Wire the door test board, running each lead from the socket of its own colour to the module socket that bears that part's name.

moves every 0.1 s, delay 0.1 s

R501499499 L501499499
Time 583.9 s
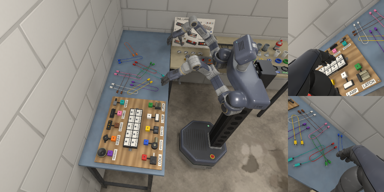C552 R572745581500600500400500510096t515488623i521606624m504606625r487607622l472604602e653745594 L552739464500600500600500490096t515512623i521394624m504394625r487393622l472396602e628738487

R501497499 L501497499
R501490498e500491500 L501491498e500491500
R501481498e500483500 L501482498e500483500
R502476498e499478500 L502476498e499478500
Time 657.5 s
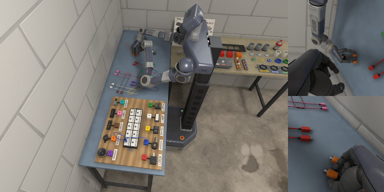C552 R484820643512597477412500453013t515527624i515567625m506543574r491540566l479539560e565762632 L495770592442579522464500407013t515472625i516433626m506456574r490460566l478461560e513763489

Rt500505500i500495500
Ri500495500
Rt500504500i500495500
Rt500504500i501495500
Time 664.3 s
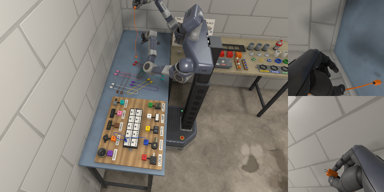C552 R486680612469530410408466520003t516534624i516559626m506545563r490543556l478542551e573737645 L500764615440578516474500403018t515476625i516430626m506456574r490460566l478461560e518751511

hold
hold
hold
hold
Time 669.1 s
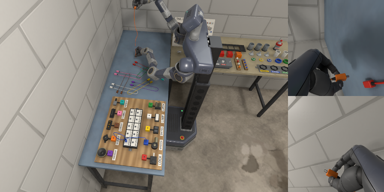C552 R486680612469530410408466520003t516533624i516558625m506545563r490543556l478542551e573737645 L483806619427567512484500401002t515466624i516443625m506456566r491459558l479460552e526764510

Lm500500497r499499499l500499499
R500501498 L501498498501500499500
R497507500502499502500 L500492496503501497500
R492515503506498503500 L498484493505502493500m500499499r500498499l500499499
R484527507510496505500 L496473489508504486500e482497481
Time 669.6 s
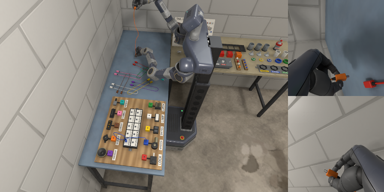C552 R486681613469531410409464519003t516533624i516558625m506545563r490543556l478542551e572738644 L483805618428568514483502401002t515466624i516443625m506456563r490458556l478459551e525764509

R478538509513494507500 L494463485511505481500e478495475
R475545510516493507500 L493456483513506478500
R474548511517493508500t500510498i501491497 L493454482515507477500
R474548512517493509500t501512497i502489496e480503493 L493453482515507477500
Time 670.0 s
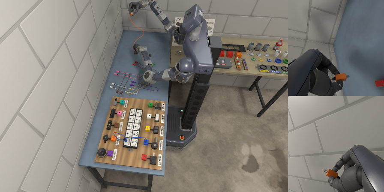C552 R476698617473545415411454504003t516533624i516558625m506545563r490543556l478542551e565743641 L481791613450581530480522405002t515466624i516443625m506455562r490457556l478458551e517763498

R475548512517493508500t501513496i502487495 L493453482515507477500
R480548510518494507500t502515495i503485494 L493453482515507476500
R486548507518496506500t502516494i503483493 L492455482515507476500
R498548502519500502500t501517494e507512498 L492455482515507477500
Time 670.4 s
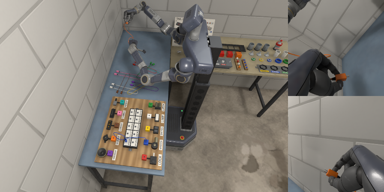C552 R465721623475562426418446482002t515534624i516558625m506545563r490543556l478542551e557744638 L479771607484584552483550415002t515466624i516443625m506455562r490457556l478458551e513762491

R512549496520504499500t501514495i502485494e524520501 L494456483515507477500
R522549493520508497500t502516495i503484494e534527500 L495456484514507477500
R527549490519509495500t502514496i503485495e538528497 L496457485513506477500
R528549489519509495500t502516495i503484494e538526494 L499457492510504478500
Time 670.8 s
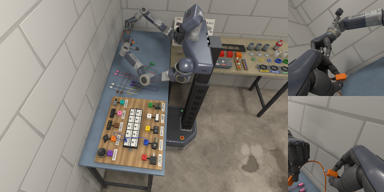C552 R468744624473581448416454471002t515534624i516558625m506545563r490543556l478542551e566753637 L476751600518569570497571430002t515466624i516443625m506455562r490457556l478458551e511759491

R527549489520509495500t502517494i503483493e536525491 L502458501506503479500
R527550489520510494500e534525487 L508458510501501481500
R528551489519510494500e532524484 L513457517498499482500
R527550489519509495500 L515456521496498482500
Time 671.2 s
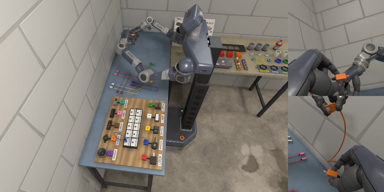C552 R480767621475594479409470472002t515534624i518557625m506545563r490543556l478542551e583765633 L478732601541553575518575437002t515466624i516443625m506455562r490457556l478458551e509753495

R525548489520508495500 L516457522495498483500
R518542490522505497500 L515457521495499483500
R510534492524502499500 L515458520495499482500
R501525493525499502500t504517494i500483493e508512484 L515458520495498482500e500467515
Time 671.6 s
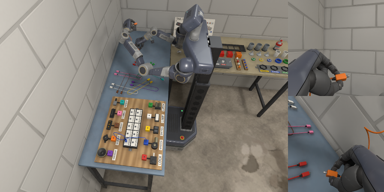C552 R490789617480597511404483476002t514534624i519557625m506545563r490543556l478542551e594777622 L485712611553545572538563432002t515466624i516443625m506455562r490457556l478458551e508742502

R494518495527496504500 L515458521495498483500e503465514
R492515496528495504500t505514495i500486494 L515459520496498484500
R492514496527494504500t504509497i501492497m500500499 L514463518496499485500
R492514496526494505500t503507498i501494498 L511472513497499488500
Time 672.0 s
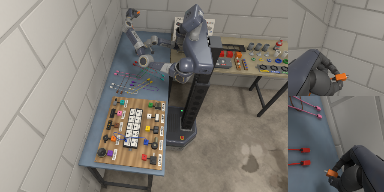C552 R488798617474584547406490466002t516534624i516557625m506545563r490543556l478542551e597782615 L491693621562535570554545429002t515466624i516443625m506455562r490457556l478458551e510727509

R492514496524495505500t501507498 L508481507498499492500
R494510496519496503500t500507498e501503495 L504490502
R496506497513497502500m500500501e499496507
Re499496507
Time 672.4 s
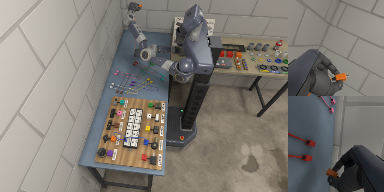C552 R484803616465562570410498457003t518533624i516558625m507545562r490543556l478542551e599785609 L495684625566529569560535428002t515466624i516443625m506455562r490457556l478458551e513719514

hold
R501499500500500500500
R501499499
hold
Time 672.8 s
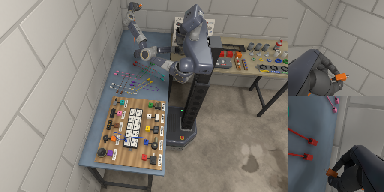C552 R484804616464558573410500456003t517534624i516558625m507545563r490543556l478542551e599784611 L494684625566529569560535428002t515466624i516443625m506455562r490457556l478458551e513719514

hold
R501499500t499507498
L502500498
R501499500
hold
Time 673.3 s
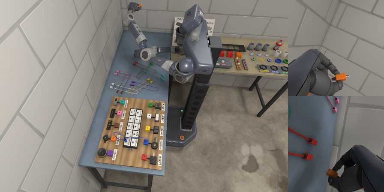C552 R484804616464558573410500456003t516534624i516558625m507545563r490543556l478542551e599784611 L494685625566529569560535428002t515466624i516443625m506455562r490457556l478458551e512719514

hold
Rt500505498i501494498
Rt500502500i500498500
Rt500499500i500501500
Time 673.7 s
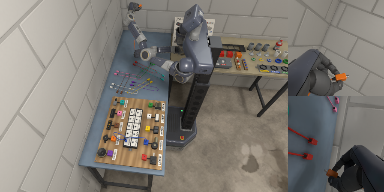C552 R484804616464558573410500456003t516533624i516558625m507545563r490543556l478542551e599784611 L494685625566529569560535428002t515466624i516443625m506455562r490457556l478458551e512719514

Rt500498500i500502500
Rt500497500i499503500
Rt500496500i499504500
Rt500492500i499510500m500498503r500498504l501499504
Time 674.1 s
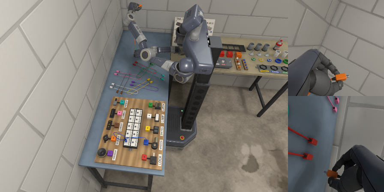C552 R484804616464558573410500456007t516531624i516560625m507545563r490543556l478542551e599784611 L494685625566529569560535428002t515466624i516443625m506455562r490457556l478458551e512719514

Rm500499504r500499504l500499503
Rm500499508r500498507l501498506
Rl500499503
Rt499500500m500500503r500500504l500500503
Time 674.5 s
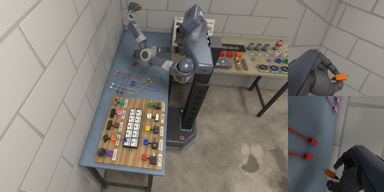C552 R484804616464558573410500456018t516524624i515570625m507544567r490541560l478540554e599784611 L494685625566529569560535428002t515466624i516443625m506455562r490457556l478458551e512719514

Rm500500502r500500502l500500502
Rm500500502r500500502
hold
Rm500500502r500500502l501500501
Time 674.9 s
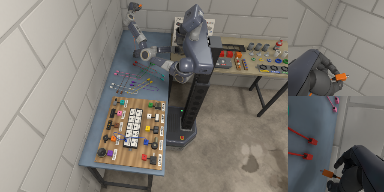C552 R484804616464558573410500456018t515523624i515571625m507543572r490541564l478540558e599784611 L494685625566529569560535428002t515466624i516443625m506455562r490457556l478458551e512719514

Rl501500501
hold
Rm499500501
Rr500499500
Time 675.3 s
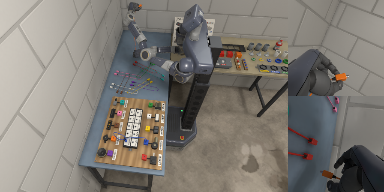C552 R484804616464558573410500456018t515523624i515571625m507543573r490541566l479539559e599784611 L494685625566529569560535428002t515466624i516443625m506455562r490457556l478458551e512719514

hold
hold
hold
hold
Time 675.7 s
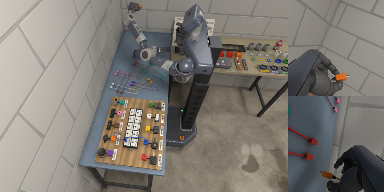C552 R484804616464558573410500456018t515523624i515571626m506543574r490540566l479539559e599784611 L494685625566529569560535428002t515466624i516443625m506455562r490457556l478458551e512719514

hold
hold
hold
R504497494e500498504
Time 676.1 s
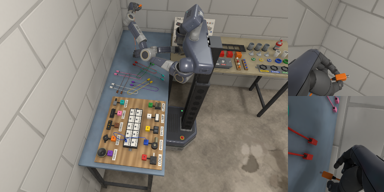C552 R484804616464558573410500456018t515523624i515571626m506543574r490540566l479539559e599784611 L494685625566529569560535428002t515466624i516443625m506455562r490457556l478458551e512719514

R507496487e501498502
R511493479
R513489474500499498500
R509483479499497493500
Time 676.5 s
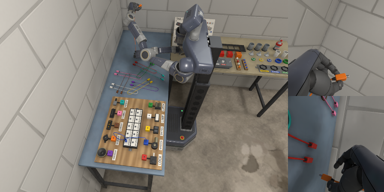C552 R485803613464558573410499456018t515523624i515571626m506543574r490540566l479539559e600784611 L494685625566529569560535428002t515466624i516443625m506455562r490457556l478458551e512719514

R503478487497495487500
R500473497495492483500
R499468503495489482500
R509463503495487488500
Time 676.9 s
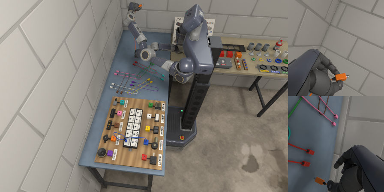C552 R488793606469567568415513449018t515523624i515571626m506543574r490540566l479539559e590782617 L494685625566529569560535428002t515466624i516443625m506455562r490457556l478458551e512719514

R521460502495487495500
R524456504492487502500
R519453505488488506500
R511460505489491507500
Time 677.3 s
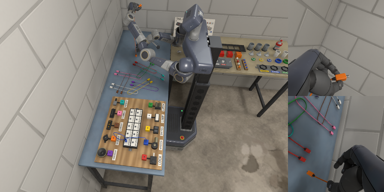C552 R494776607463575555429515431018t515523624i515571626m506543574r490540566l479539559e588772628 L494685625566529569560535428002t515466624i516443625m506455562r490457556l478458551e512719514

R504472505491494505500
R500486503494497503500
R500495501498500501500
hold
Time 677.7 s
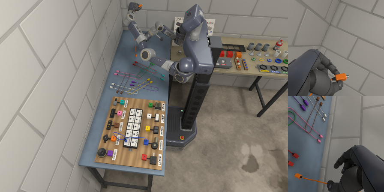C552 R496764608452578540437500423018t515523624i515571626m506543574r490540566l479539559e592769630 L494685625566529569560535428002t515466624i516443625m506455562r490457556l478458551e512719513

hold
hold
hold
hold
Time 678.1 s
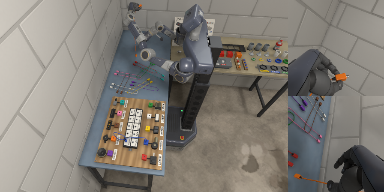C552 R497763609452578540436500423018t515523624i515571626m506543574r490540566l479539559e592769630 L494684625566529569560535428002t515466624i516443625m506455562r490457556l478458551e512719513

hold
hold
hold
R502509497502501500500
R504521495504503501500
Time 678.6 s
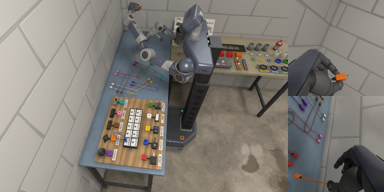C552 R497764609452578540436500423018t515523624i515571626m506543574r490540566l479539559e592769630 L494685625566529569560535428002t515466624i516443625m506455562r490457556l478458551e512719513

R505536492508506501500
R506547491510508502500
R503543494508504503500
R499534499505500503500e526505482
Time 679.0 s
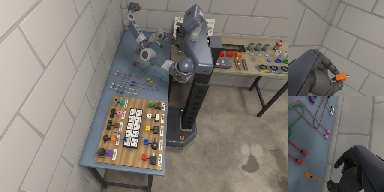C552 R498779607455573552430507429018t515523624i515571626m506543574r490540566l479539559e599781616 L494685625566529569560535428002t515466624i516443625m506455562r490457556l478458551e512719513

R497533503503499503500e528472525
R493536510500493504500e525452546
R487538518497487505500e513442551
R484531522496489504500e496447545
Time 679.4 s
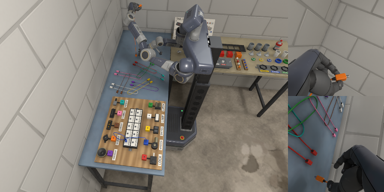C552 R496794608449568553432507427018t515523624i515571626m506543574r490540566l479539559e611773620 L494685625566529569560535428002t515466624i516443625m506455562r490457556l478458551e512719514

R483520521497492503500
R482511516
R484505512
R488502507500500501500
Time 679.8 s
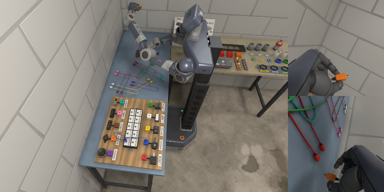C552 R488805617440567543442501419018t515523624i515571626m506543574r490540566l479539559e606755636 L494685625566529569560535428002t515466624i516443625m506455562r490457556l478458551e512719513

R493501504
R497500502
hold
hold
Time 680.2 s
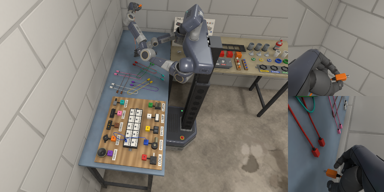C552 R484806620440567543442500419018t515523624i515571626m506543574r490540566l479539559e602753638 L494685625566529569560535428002t515466624i516443625m506455562r490457556l478458551e512719513

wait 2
R501499498
hold
R501499498
hold
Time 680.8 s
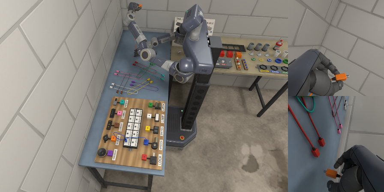C552 R484806620440567543442500419018t515523624i515571626m506543574r490540566l479539559e602753638 L494685625566529569560535428002t515466624i516443625m506455562r490457556l478458551e512719513

hold
R502498498500502500500
R503496499500503500500
R503496500500503500500
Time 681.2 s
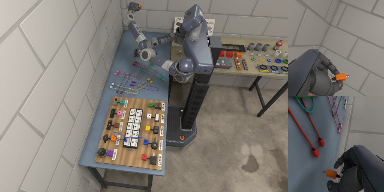C552 R484806620440567544440500420018t515523624i515571626m506543574r490540566l479539559e602755637 L494685625566529569560535428002t515466624i516443625m506455562r490457556l478458551e512719513

hold
hold
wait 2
Rt500504500i500495500
Rt500505500i500494500
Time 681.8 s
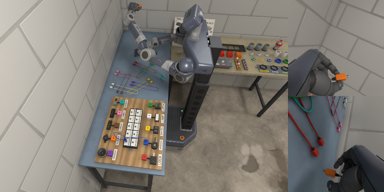C552 R484805620441567545439500421018t515523624i515571626m506543574r490540566l479539559e604757635 L494685625566529569560535428002t515466624i516443625m506455562r490457556l478458551e512719513

hold
Rt500504500i500494500
Rt500504500i500494500
Rt500504500i500494500
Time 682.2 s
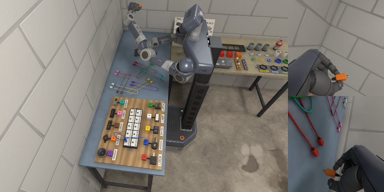C552 R484805620441567545439500421010t515528624i515565626m506543574r490540566l479539559e604757635 L494685625566529569560535428002t515466624i516443625m506455562r490457556l478458551e512719513

Rt500504500i501494500
Rt500504500i501494500
Rt500499500i500496500
Rt501506498i501492497m500500499r500500499
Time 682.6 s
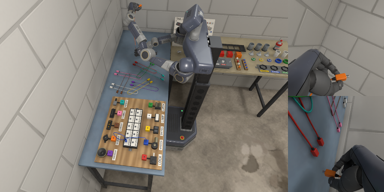C552 R484805620441567545439500421004t515532625i516559626m506543574r490540566l479539559e604757635 L494685625566529569560535428002t515466624i516443625m506455562r490457556l478458551e512719513

Rt501514495i502486494m501500497r500500497l500500498
Rt502520493i503483492
Rm500500497r500500497l501500497
Ri503483493m500500497r500500497
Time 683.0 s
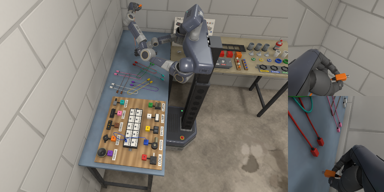C552 R484805620441567545439500421002t515532624i516556625m506543572r490540564l479540558e604757635 L494685625566529569560535428002t515466624i516443625m506455562r490457556l478458551e512719513

Rm500500497l501501498
Rm500500497r500500497l500500498
hold
Rt503518494m500500497r500501497l500500498 L501500496
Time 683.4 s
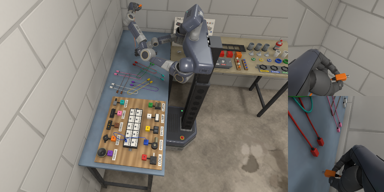C552 R484805620441567545439500421002t515533624i516556625m506543568r490540560l479540555e604757635 L494685625566529569560535428002t515466624i516443625m506455562r490457556l478458551e512719513

L501504490498500504500
R501499498 L501510481496501509500
R501499496500499501500m500500497r500501498l500501498 L499518468495502515500
R502498491500498501500 L498525456493502521500e480518465
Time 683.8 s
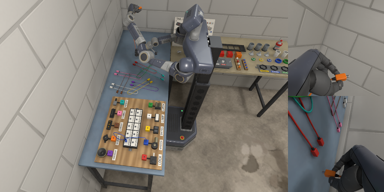C552 R484805620441567545439500421002t515533624i516556625m507543566r490541558l478540553e604757635 L494688620563538567556538426002t515466624i516443625m506455562r490457556l478458551e510721510

R504496480501496501500 L498530449491503525500e480516459
R507495468502494501500m500501499r500501499l500501499 L499532447491503526500e482513458
R508493457502492502500 L500532447490503527500
R507492449503491502500 L501533448490504527500
